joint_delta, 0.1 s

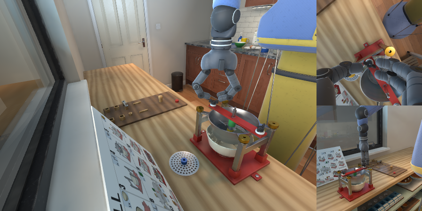R joints 101 25 -117 121 -67 -2 45, 598 -60 188, 0 0 -100, -75 66 0, 25, tips 0 -24 159, 15 23 160, -15 23 160. Torso joints 911. Base. Camera 1030 261 455, -44 -75 -49, -84 54 -6

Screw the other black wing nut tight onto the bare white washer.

R513494482502519504246501t500500499i500500500m500500500 B500500500
